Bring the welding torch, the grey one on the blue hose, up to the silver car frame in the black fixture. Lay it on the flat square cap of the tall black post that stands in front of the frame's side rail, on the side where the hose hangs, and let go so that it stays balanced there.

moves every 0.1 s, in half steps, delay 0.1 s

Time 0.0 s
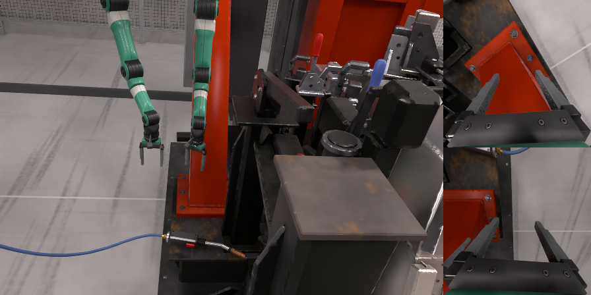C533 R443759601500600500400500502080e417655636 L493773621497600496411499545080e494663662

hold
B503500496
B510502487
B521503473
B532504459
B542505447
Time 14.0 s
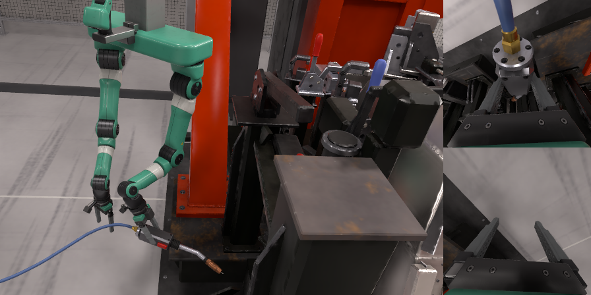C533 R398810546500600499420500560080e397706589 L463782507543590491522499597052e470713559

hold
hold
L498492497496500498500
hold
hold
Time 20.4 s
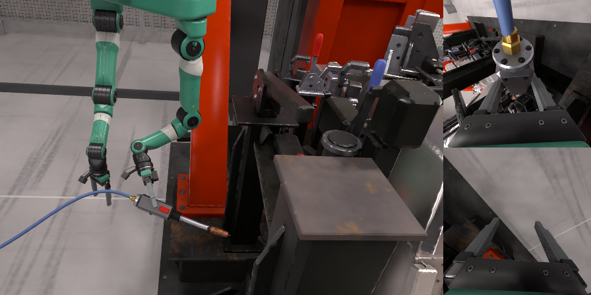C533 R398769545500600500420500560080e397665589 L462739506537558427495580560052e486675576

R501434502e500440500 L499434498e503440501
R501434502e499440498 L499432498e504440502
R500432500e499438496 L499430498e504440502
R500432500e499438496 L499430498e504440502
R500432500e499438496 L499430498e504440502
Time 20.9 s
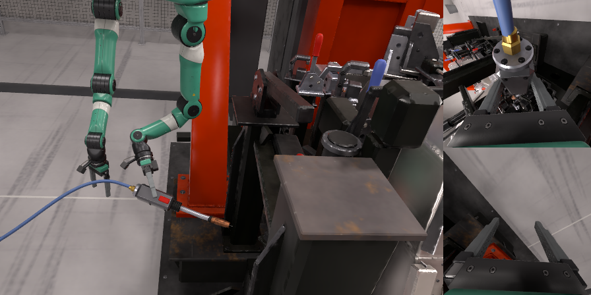C533 R398756545500600500420500560080e397652589 L462726506537558427495580560052e486662576

R499432503e501440497 L500432500e504440502
R499434503e499440498 L500432500e504440502
R499434503e500440500 L500434500e504440502
R501436502e500442500 L499434498e503440501
R501434502e501440497 L499432498e503440501
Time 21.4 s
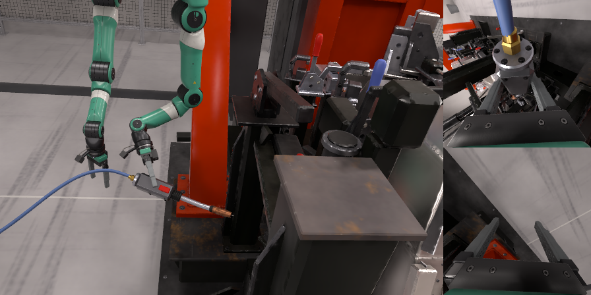C533 R398744545500600500420500560080e397640589 L462714506537558427495580560052e486650576

R500432500e501438497 L498430497e504440502
R500432500e499438496 L499430498e504440502
R500434500e499440498 L501432497e504440502
R501434502e500440500 L499432498e504440502
R501434502e500440500 L499434498e504440502
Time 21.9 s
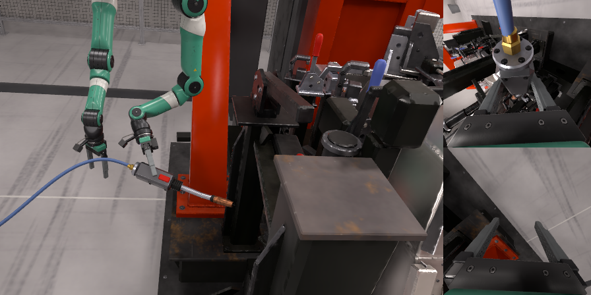C533 R398731545500600500420500560080e397627589 L462701506537558427495580560052e486637576

R501434502e500440500 L499434498e503440501
R500434500e500440500 L499434498e504440502
R501438502e499442503 L499434498e503440501
R500442500e500446507 L499440498e500440500
R501452502e500446500 L499448498e499446498
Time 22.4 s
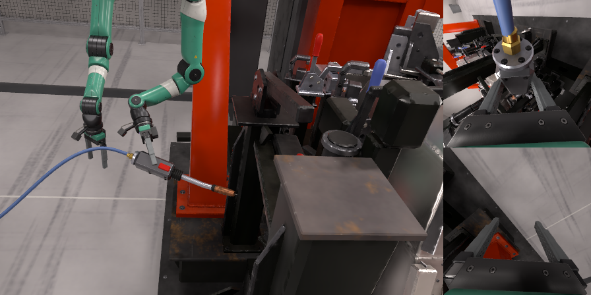C533 R398719545500600500420500560080e397615589 L462689506537558427495580560052e485625576

R500460500e499456498 L499456498e500456500
R499472498e501466497 L500464500e500468500
R501480497e500480500 L500472500e501480502
hold
hold
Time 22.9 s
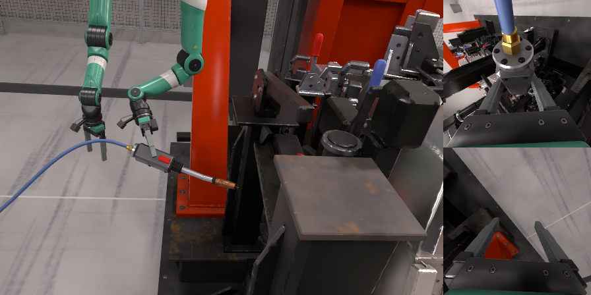C533 R398711546500600499420500560080e397606589 L462682506537558427495580560052e485616576

hold
hold
R499496498 L499490498
R499490498e500490500 L499482498e504490502
R499478498e500478500 L499470498e504478502
R501464497e501462497 L499456498e504464502
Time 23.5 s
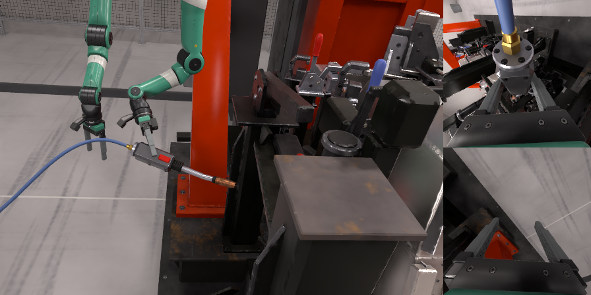C533 R398710546500600500420500560080e397606590 L462681506537558427495580560052e485616576

R501452497e499456503 L499446498e504454502
R501440497e500448500 L499434498e507448503
R502432499e500440493 L499426498e508444505
R501432497e500436493 L499426498e508440505
R502432499e500436493 L499428498e507440503
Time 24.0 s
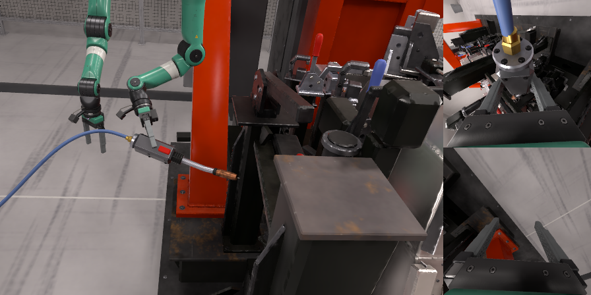C533 R398700546500600500420500560080e397597590 L462671506537558427495580560052e485607576

R501434502e501440497 L499432498e504440502
R501432502e499438496 L499430498e504440502
R500434500e501440497 L499430498e504440502
R498434501e499440498 L499432498e504440502
R499434503e500440500 L500434500e504440502
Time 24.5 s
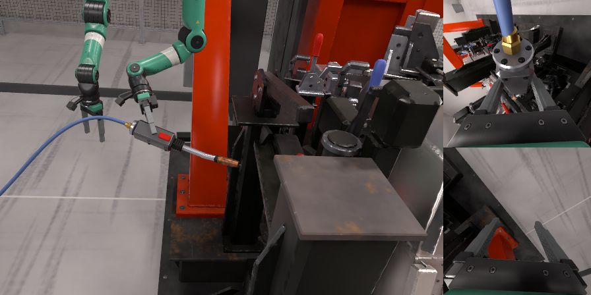C533 R398688545500600500420500560080e397584589 L462658506537558427495580560052e486594576

R499432503e499438496 L500432500e504440502
R501434502e501440497 L499432498e504440502
R500432500e501438497 L499430498e504440502
R501432502e501440497 L499432498e504440502
R501434502e500440500 L499432498e504440502
